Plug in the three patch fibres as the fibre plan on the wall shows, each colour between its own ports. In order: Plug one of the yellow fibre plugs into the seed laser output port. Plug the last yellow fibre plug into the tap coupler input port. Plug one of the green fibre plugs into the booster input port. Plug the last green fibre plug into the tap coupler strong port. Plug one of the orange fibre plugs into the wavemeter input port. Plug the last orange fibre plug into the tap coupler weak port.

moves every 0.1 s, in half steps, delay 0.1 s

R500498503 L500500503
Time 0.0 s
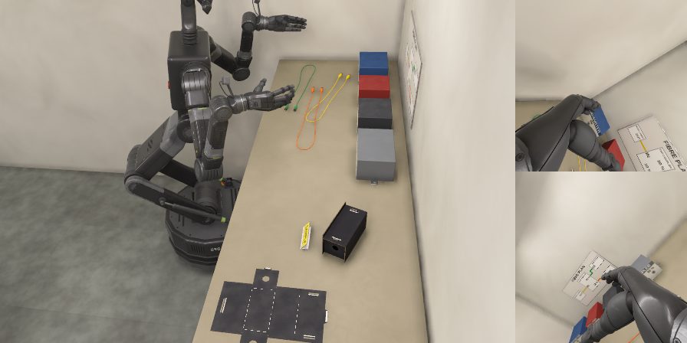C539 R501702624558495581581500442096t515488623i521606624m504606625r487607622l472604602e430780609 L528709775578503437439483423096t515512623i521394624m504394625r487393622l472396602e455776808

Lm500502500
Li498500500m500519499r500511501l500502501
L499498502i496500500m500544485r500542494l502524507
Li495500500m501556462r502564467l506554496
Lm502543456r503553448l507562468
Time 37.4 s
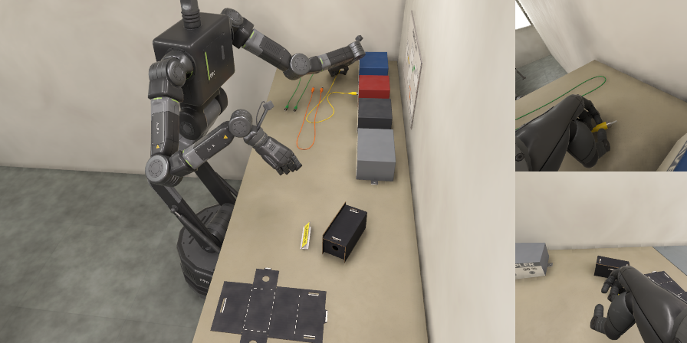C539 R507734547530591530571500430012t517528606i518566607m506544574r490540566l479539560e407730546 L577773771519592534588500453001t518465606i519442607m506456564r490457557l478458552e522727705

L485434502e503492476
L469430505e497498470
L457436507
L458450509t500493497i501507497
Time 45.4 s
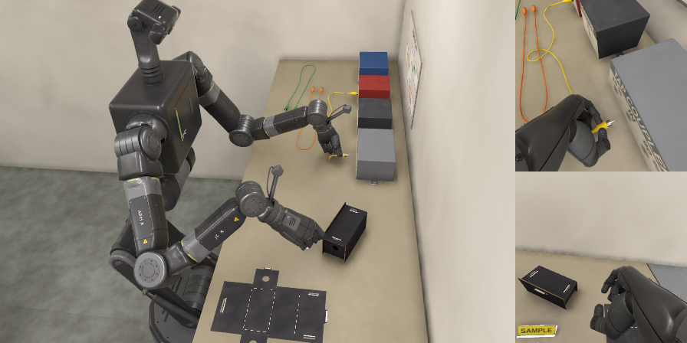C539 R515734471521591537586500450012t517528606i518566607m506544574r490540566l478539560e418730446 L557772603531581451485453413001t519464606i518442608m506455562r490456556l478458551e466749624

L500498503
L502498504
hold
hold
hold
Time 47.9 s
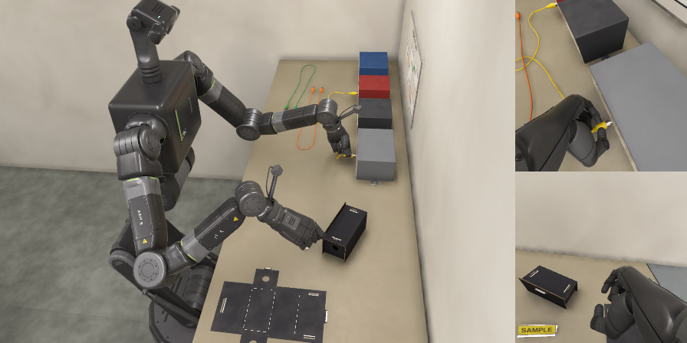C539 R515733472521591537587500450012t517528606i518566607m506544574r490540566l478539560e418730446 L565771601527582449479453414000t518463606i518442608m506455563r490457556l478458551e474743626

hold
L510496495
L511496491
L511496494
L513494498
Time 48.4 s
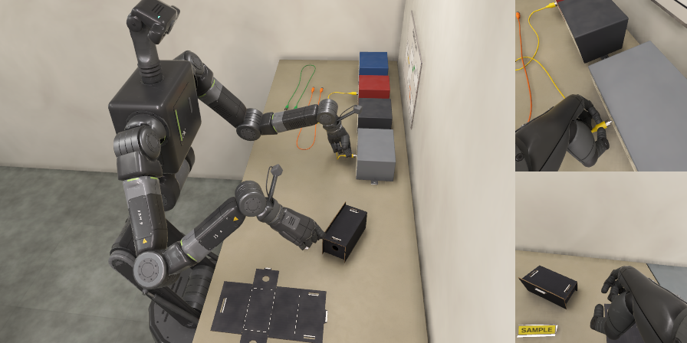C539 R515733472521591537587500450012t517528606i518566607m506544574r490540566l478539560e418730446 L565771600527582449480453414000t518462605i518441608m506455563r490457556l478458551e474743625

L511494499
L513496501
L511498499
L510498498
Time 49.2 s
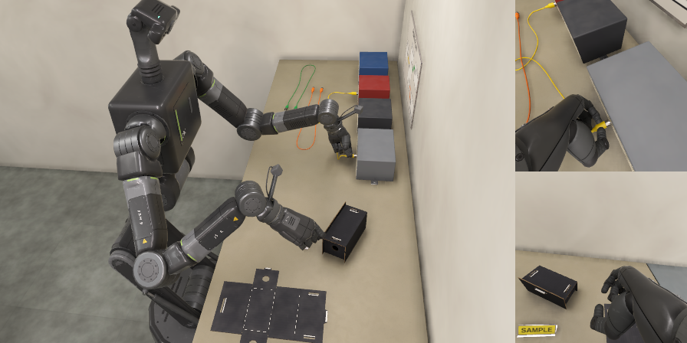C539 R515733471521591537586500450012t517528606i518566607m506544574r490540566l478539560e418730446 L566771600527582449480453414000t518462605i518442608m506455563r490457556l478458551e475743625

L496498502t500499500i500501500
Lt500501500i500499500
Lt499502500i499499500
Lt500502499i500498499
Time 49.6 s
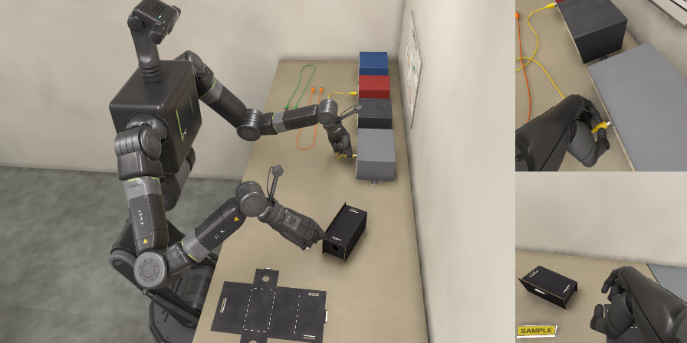C539 R515734471521591537586500450012t517528606i518566607m506544574r490540566l478539560e418730446 L565771601528581449479453414001t518464606i518440608m506455563r490457556l478458551e474743625

L496500502t500503500i500498500
L490500502500496500500t500503500i500497500
L483500504500492500500
L480498504500492500500i500499500m500501504r500502503l501502502
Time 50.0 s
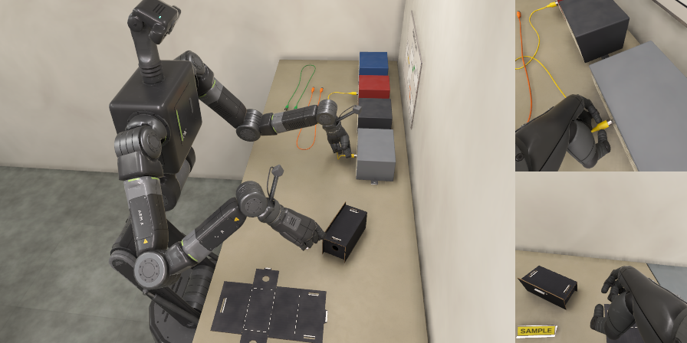C539 R515734471521591537586500450012t517528606i518566607m506544574r490540566l478539560e418730446 L564771601529581450481453414006t518467606i518437608m506455563r490457556l478458551e473744625

L482498505500492500500m500502507r500501503l501503503
L489498504t500501501i500501500m500502507r500502507l501502505
Lm500501507r500500504
L499498502m500500505r500501502
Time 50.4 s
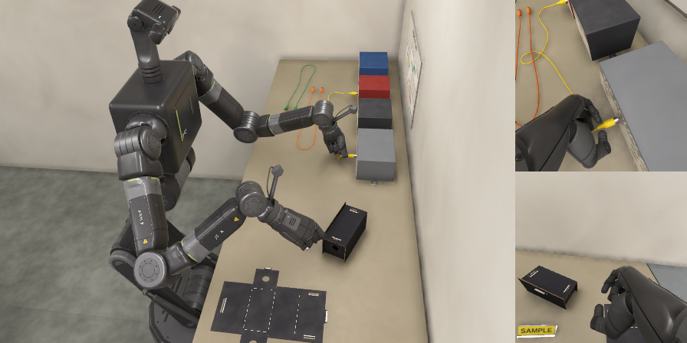C539 R515734471521591537586500450012t517528606i518566607m506544574r490540566l479539560e418730446 L562771601531581451485453413006t518468606i518437608m506457570r490459561l479461555e471745625

Lt500497500i500503500r500501504l500500504
Lt500495500i501505500m500499502r500501504
Li501505500
Li501505500
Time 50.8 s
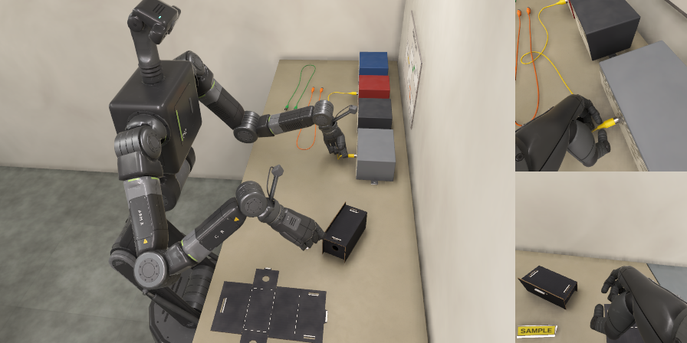C539 R515734471521591537586500450012t517528606i518566607m506544574r490540566l478539560e418730446 L562772601531581451485453413002t518465606i518441608m506457574r490460565l479461559e471745625

Li500505500
Li500505500
Lt500498500i500500499
Lt500497497i501505496m500500499
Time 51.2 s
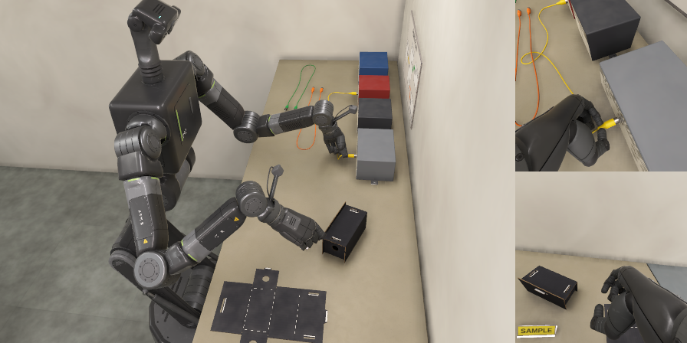C539 R515734471521591537586500450012t517528606i518566607m506544574r490540566l478539560e418730446 L562771601531581451485453413000t518464607i519445609m506456574r490460566l478461560e471745625

Lt501487491i503514490m500500497r500500498l500499498
Lt503479485i505521484r500500497l501500497
Lt503477484i505522483m500500497l501499497
L503496500i505522483m500500497r500500497l501499497
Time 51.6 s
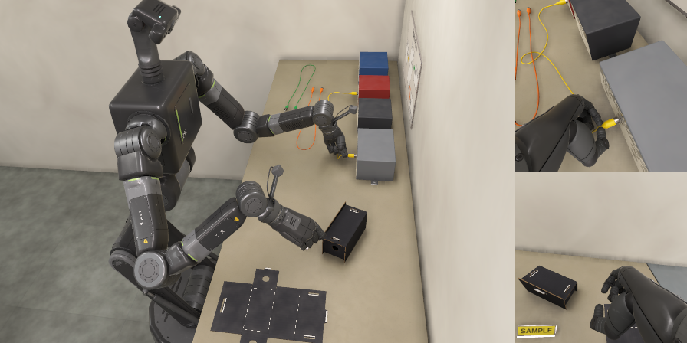C539 R515734471521591537586500450012t517528606i518566607m506544574r490540566l478539560e418730446 L562772601531582451485453413000t518462605i519447606m506456571r490460563l479461557e471745625

L506496500m500500497r500500497
L511494496i505522483m500500497l500500498e512492505
L517494493t504477484m500500497r500500497l500500498e515488508
L518496492e515488508
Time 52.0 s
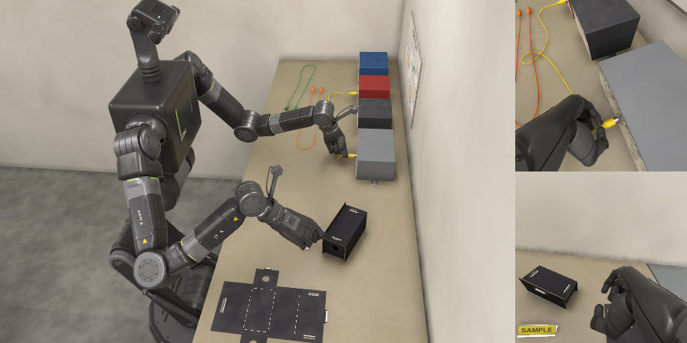C539 R515733472521591537587500450012t517528606i518566607m506544574r490540566l478539560e418730446 L562772601530582451485453413000t518461605i519447607m507456568r490460560l479460554e472744626

L519494487i506523483m500500497r500499497l500499498e514488505
L519494490
L519492493m500500497l500499498
L518494497i506524481m500499498r499499498
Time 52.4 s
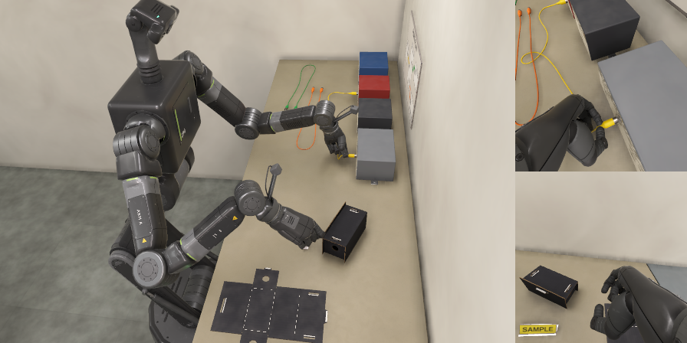C539 R514733472521591536587500450012t517528606i518566607m506544574r490540566l479539560e418730446 L562772601530582451486453413000t516460605i519446608m507456565r490459558l479459552e473744627

L517496499
L517498496
L517498493
L516498490
L516496490
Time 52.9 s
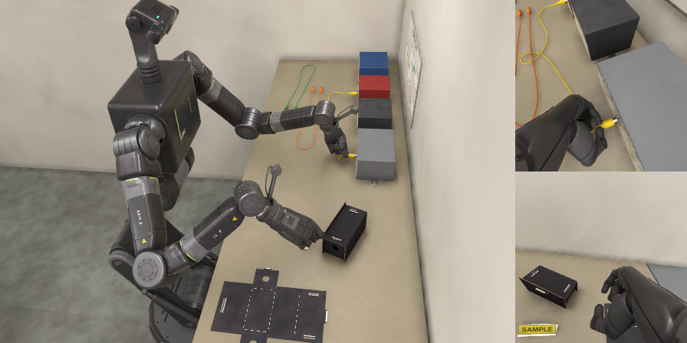C539 R514733472521591537586500450012t517528606i518566607m506544574r490540566l478539560e418730446 L562772601531582451486453413000t516460604i519446608m507455563r490458556l478458551e473744628

hold
hold
L510496495
L504496498
L500498500
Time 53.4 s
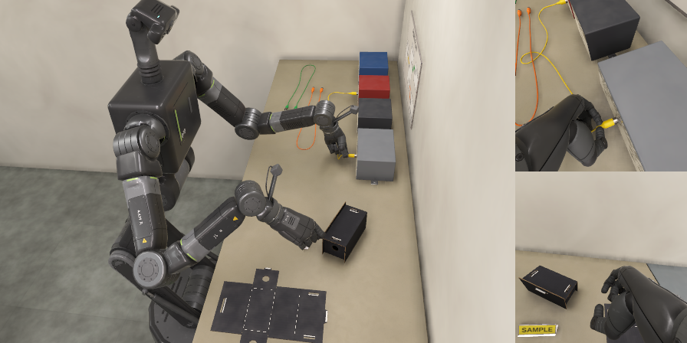C539 R515733472521591537586500450012t517528606i518566607m506544574r490540566l478539560e418730446 L562772601531582451485453413000t516460604i519446608m507455563r490458556l478458551e473744628

L496498502
L494498500
hold
L497498500
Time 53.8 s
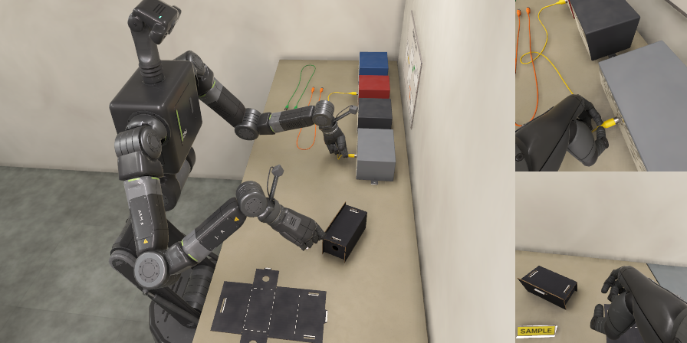C539 R515734471521591537586500450012t517528606i518566607m506544574r490540566l478539560e418730446 L562772601531581451485453413000t518461605i519446608m507455563r490458556l478458551e472745628

hold
Lr500499500
Lt502484490i504516488m500501502r500500501l500501501
Lt500499498i500501497m500500506r500501506l501502503
Lt500509503i499489500m500501510l501502507
Lt499512502i498487500r500501504
Lt499512502i498487501r500500502
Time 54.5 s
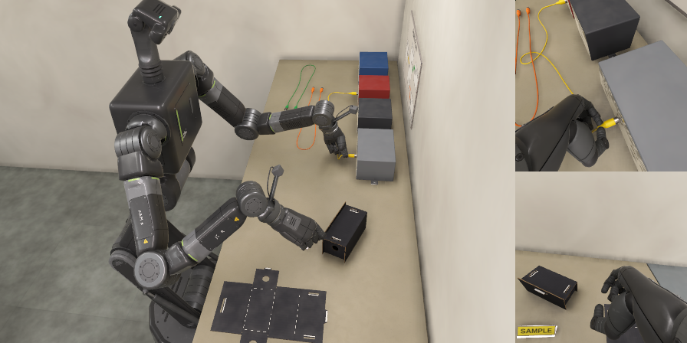C539 R515734471521591537586500450012t517528606i518566607m506544574r490540566l478539560e418730446 L562772601530581451485453413000t518463605i519444607m507456569r490459561l479460555e472744628

Lt499506500i499495500m499500502r500500502l500500502
Lt500501500l500500502
L497496503i500502500r500500502
L489486512501502498500m500500501r500500502
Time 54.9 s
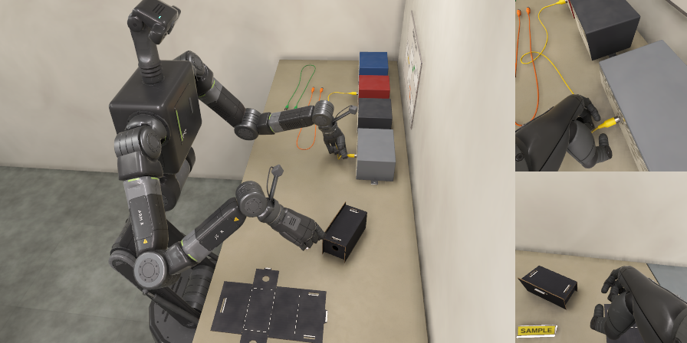C539 R515734471521591537586500450012t517528606i518566607m506544574r490540566l478539560e418730446 L562772601531581451485453413013t517473607i517433608m506456574r490459564l479461559e472745628

L483472522501506498500
L479466530501510498500
L477468536503512500500r500501501
L472470544504516498500
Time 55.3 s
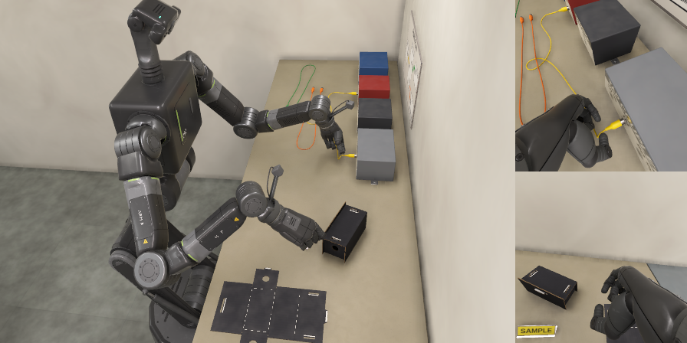C539 R515734471521591537587500450012t517528606i518566607m506544574r490540566l478539560e418730446 L559767605530582450481454413012t517473607i517434608m506457574r490459565l479461560e470745632

L471470554505522497500
L465472573507530495500e467492580
L461474591508538494500
L459478599509542492500
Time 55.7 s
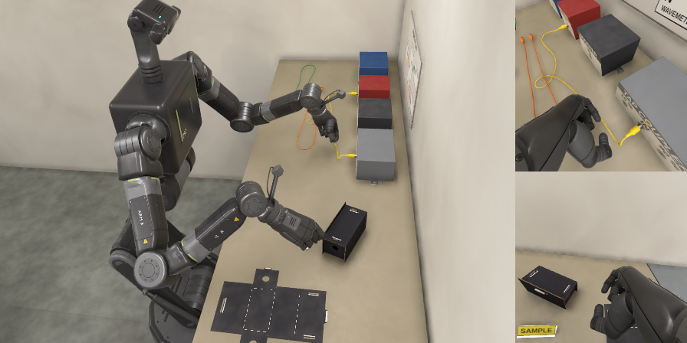C539 R515734471521591537587500450012t517528606i518566607m506544574r490540566l478539560e418730446 L552761616523583450466459416012t517472607i517434608m506457574r490460566l479461560e465744645

L457480601509542492500
L457480601509542492500
L459482599509544492500
L457488598509544492500
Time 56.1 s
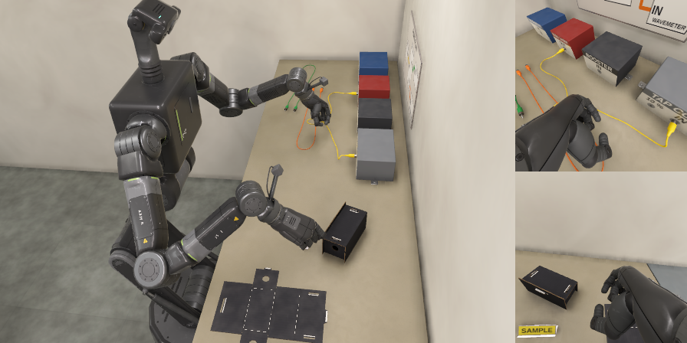C539 R515733472521591537587500450012t517528606i518566607m506544574r490540566l478539560e418730446 L542756641511586451435468431012t517472607i517434608m506457574r490460566l479461560e448737669

L457492598508542491500
L459494599508542488500
L459496599508542488500
L456502599506542490500
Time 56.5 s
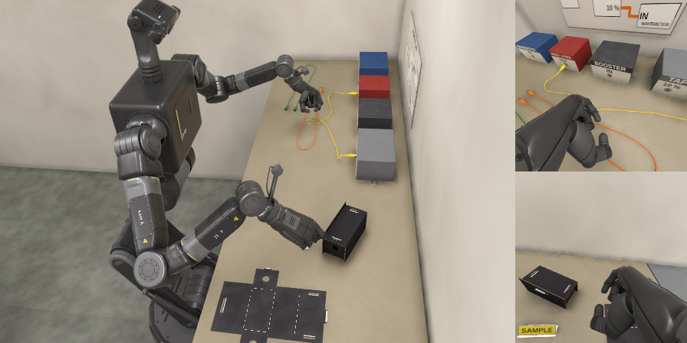C539 R515733472521591537587500450012t517528606i518566607m506544574r490540566l478539560e418730446 L532755663502589454414478454012t517472607i517434608m506457574r490460566l479461560e433730681

L457508598506542490500
L457510598505542488500
L458512596503542487500
L457514598503544487500
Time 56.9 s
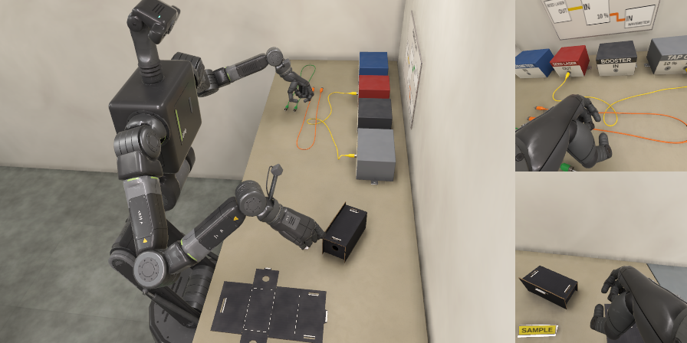C539 R515733472521591537587500450012t517528606i518566607m506544574r490540566l478539560e418730446 L524756682497590457404486478012t517472607i517434608m506457574r490460566l479461560e427727683

L458516594504544490500
L463524585504542490500
L471534570502540489500
L482538542502532491500
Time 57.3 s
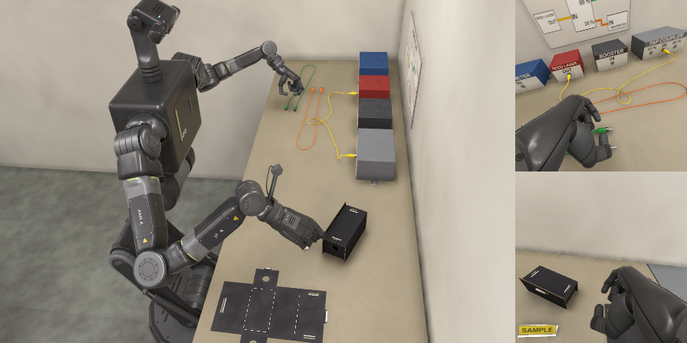C539 R515733472521591537586500450012t517528606i518566607m506544574r490540566l478539560e418730446 L515761703492591460401495509012t517472607i517434608m506457574r490460566l479461560e430723686

L491536516502522494500
L497524503503512497500
L500506497501504498500
L500498497
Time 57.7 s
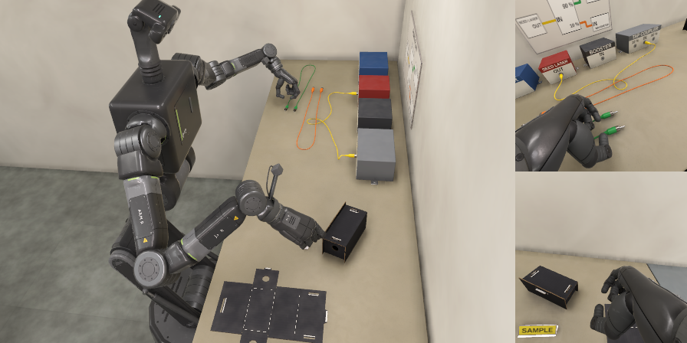C539 R515733472521591536587500450012t517528606i518566607m506544574r490540566l478539560e418730446 L512768709490592462404500526012t517472607i517434608m506457574r490460566l479461560e436721687

hold
hold
hold
L501498496
L502498494
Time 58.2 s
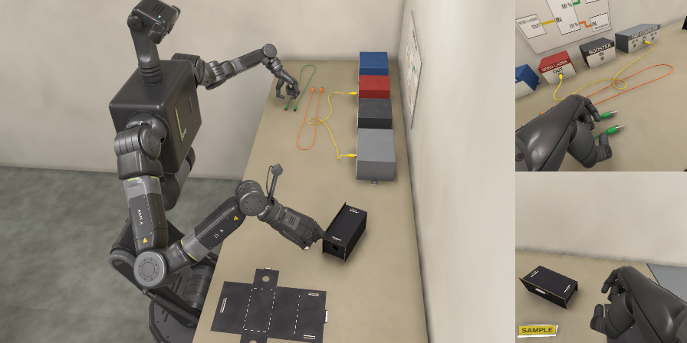C539 R515733472521591536586500450012t517528606i518566607m506544574r490540566l478539560e418730446 L512768709490592462404500526012t517472607i517434608m506457574r490460566l479461560e436721687

hold
hold
hold
L496514489500504500500t500499499
L495530482500508500500t500497499i500503499m500500498r500499498l500500498
